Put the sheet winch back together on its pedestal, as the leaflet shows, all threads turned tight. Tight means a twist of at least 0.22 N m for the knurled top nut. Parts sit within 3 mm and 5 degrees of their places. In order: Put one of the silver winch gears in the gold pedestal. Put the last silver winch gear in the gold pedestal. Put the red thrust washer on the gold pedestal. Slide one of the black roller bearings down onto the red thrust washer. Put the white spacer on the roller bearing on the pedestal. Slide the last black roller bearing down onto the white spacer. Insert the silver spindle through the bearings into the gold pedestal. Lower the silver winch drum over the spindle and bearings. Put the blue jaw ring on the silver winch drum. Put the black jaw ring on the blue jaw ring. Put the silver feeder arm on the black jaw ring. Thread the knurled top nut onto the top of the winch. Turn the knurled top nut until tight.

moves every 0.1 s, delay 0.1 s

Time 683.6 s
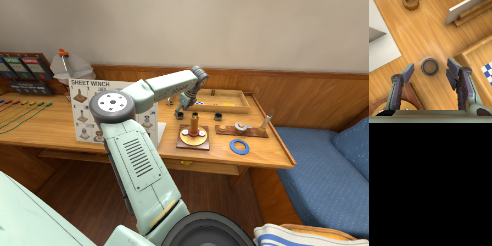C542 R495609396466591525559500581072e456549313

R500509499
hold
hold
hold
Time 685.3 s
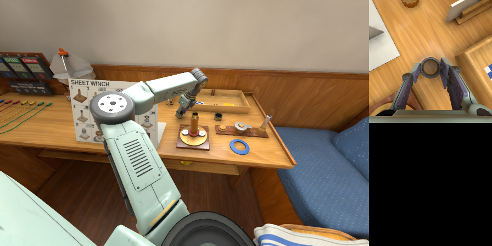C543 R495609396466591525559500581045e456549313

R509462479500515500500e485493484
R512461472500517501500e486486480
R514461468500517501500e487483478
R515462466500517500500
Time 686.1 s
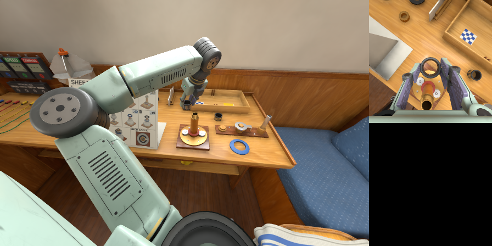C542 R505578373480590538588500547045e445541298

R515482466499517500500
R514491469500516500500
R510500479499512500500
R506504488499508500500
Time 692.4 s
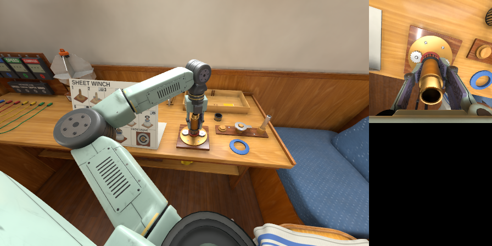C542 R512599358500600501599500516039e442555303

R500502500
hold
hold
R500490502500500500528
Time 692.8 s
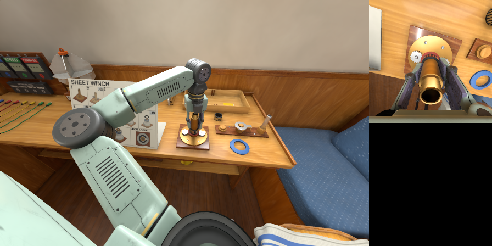C542 R512599357500600500599500516038e442555302

R499478506
R495474522502502500500
R489479538504504501500
R480487546504505501500
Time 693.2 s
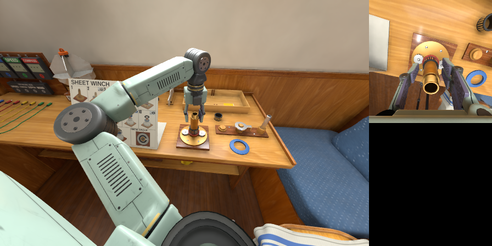C542 R511591363500600502599500514058e444552303

R473493544504505501500
R467496542504505501500
R464498541504506501500
R461499540504506500500
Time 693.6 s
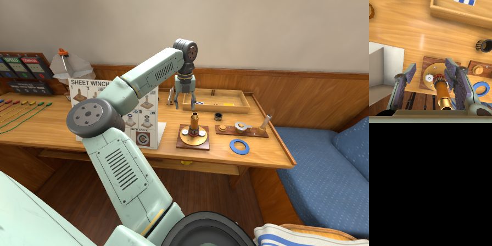C542 R499587381499600507600500507066e448551307

R460499538504505500500
R458500536505505501500
R456501533505506501500
R454502527506506500500
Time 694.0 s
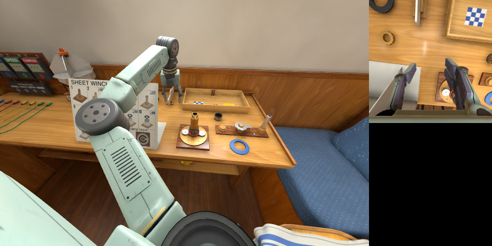C542 R482586397500599512600500499066e450553309

R454502522506506500500
R461502516505504500500
R473501511504503500500
R485501505
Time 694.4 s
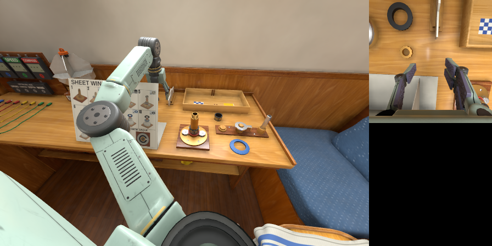C542 R465587405502598518600499492066e450555310

hold
hold
hold
B500502500
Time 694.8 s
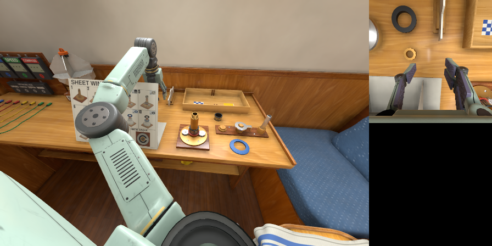C542 R463587406502598519600500490066e449555309

B499506500
B497513500
R499501501 B495521500
B493528500
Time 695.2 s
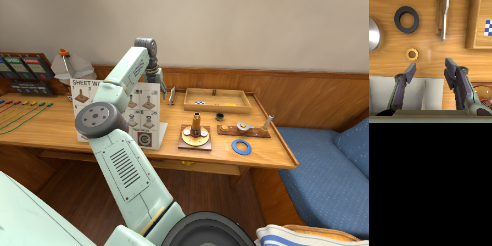C542 R463587406502598520600500491066e450555309

B492533500
B491537500
B491539500
B491540500
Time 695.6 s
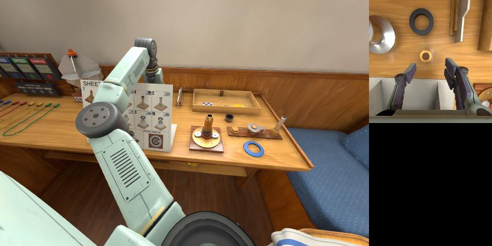C542 R463587406502598520600500491066e451555309

B491541500
B491540500
B491538501
B492534501
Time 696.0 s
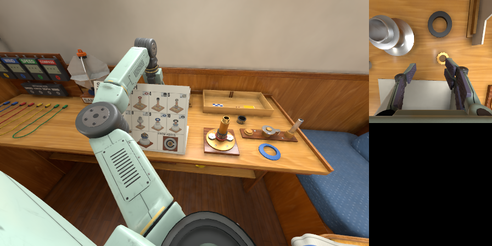C542 R463587406502598520600500491066e451555309

B493528500
B495522500
B496516500
B498510500
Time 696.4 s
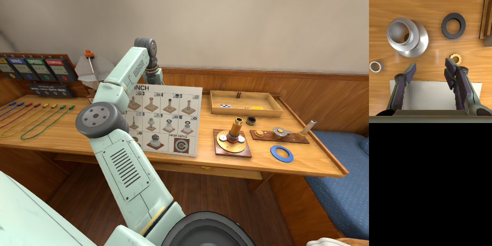C542 R463587406502598520600500491066e450555309

hold
hold
hold
hold
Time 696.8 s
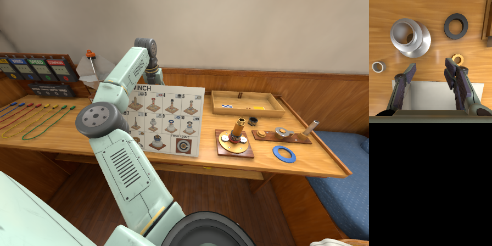C542 R463587406502598520600500491066e449555309

hold
R487499501502503500500
R473498502504506499500
R458497502506509498500
R452497503507512498500
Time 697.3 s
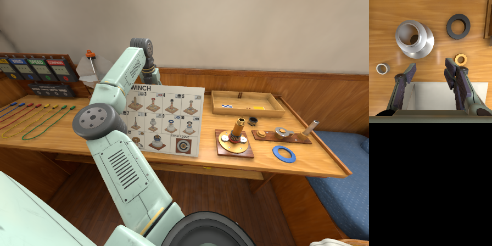C542 R457587407503597522599500486066e447556308

R447497504508513498500
R446498503508513498500
R446500502509512497500
R447503500509512497500
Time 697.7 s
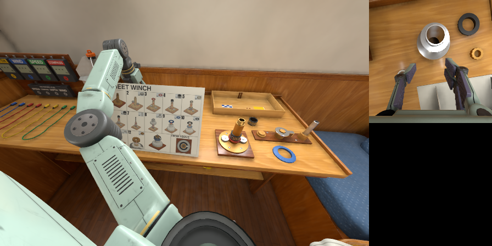C542 R437585408512594531595498469066e444558305

R451512496509512497500
R457523492510512497500
R465534490510511496500
R474539489509510496500
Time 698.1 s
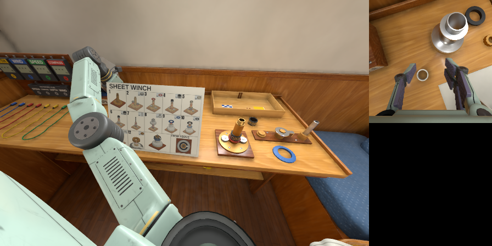C542 R416590406523589540588499452066e443562305

R485534493506508497500
R492523496504505499500
R498511499502503499500
R499506499
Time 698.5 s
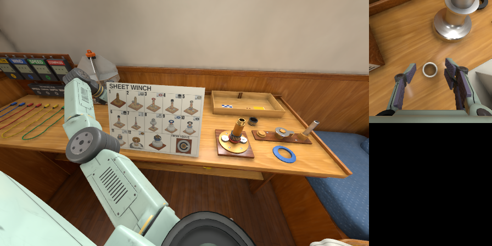C542 R408604403532583545582500442066e438571302

R500502500
hold
hold
hold
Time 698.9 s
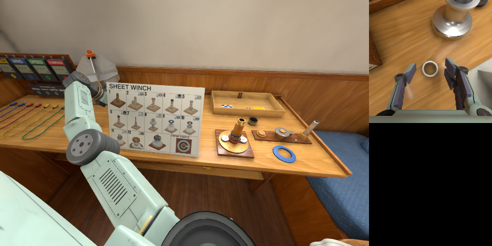C542 R408605403533583545581500441066e438572302

R500510500
R500520500
R499524500
R500518501
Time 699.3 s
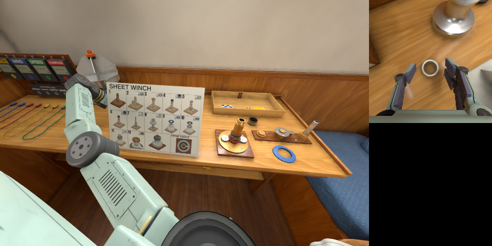C542 R408610403533583545581500441066e437575301

R500510500
hold
hold
R500500500
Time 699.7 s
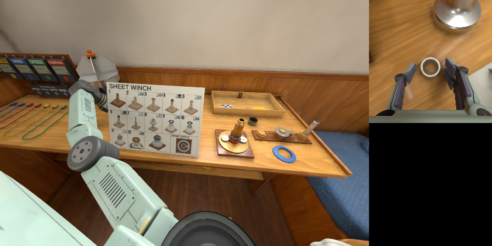C542 R408614403533583545581500441066e436578300

R500500500500500500472
hold
hold
hold
hold
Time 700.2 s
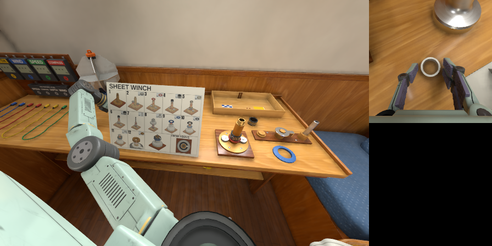C542 R408614403533583545581500441053e436578300

hold
hold
hold
R500498500
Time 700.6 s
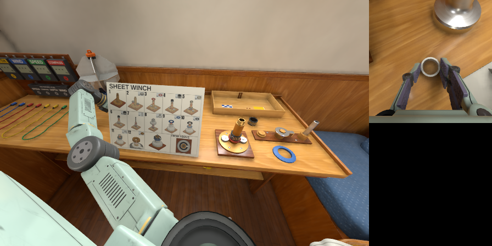C542 R408614403533583545581500441045e436578300

R500488500
R501476502
R505465507500496501500
R510458513500493501500
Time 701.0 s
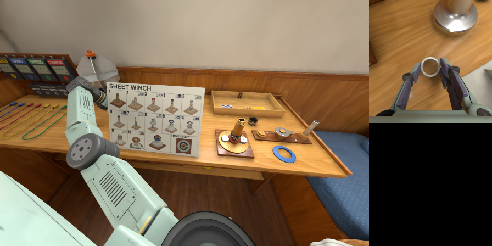C542 R408610403533583545581500442044e438575301

R515455517500491500500
R521454520500491500500
R527457519500494500500
R534459518501496500500
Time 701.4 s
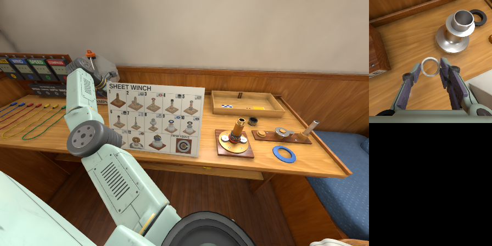C542 R414591409527583549587500451044e442565305

R541468512501499500500
R547475507500501500500
R550482502500503499500
R553485499500504499500
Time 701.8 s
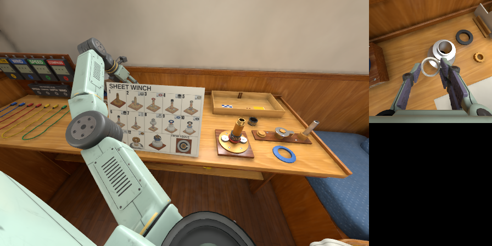C542 R431577415525583550589501454044e443559305

R555488497500504499500
R555489496500504500500
R555489494500504500500
R554489493500504499500
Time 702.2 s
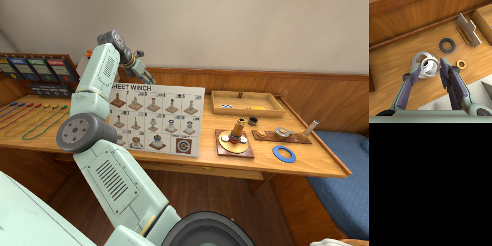C542 R453572414528583548586501449044e441558302

R555489492500504499500
R555490490500503499500
R555491488500503500500
R553491486
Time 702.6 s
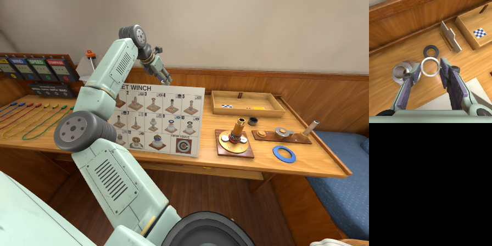C542 R476567411530583547584501445044e442556302

R553491484500502499500e505496504
R552491482500502499500
R551493480
R551492477
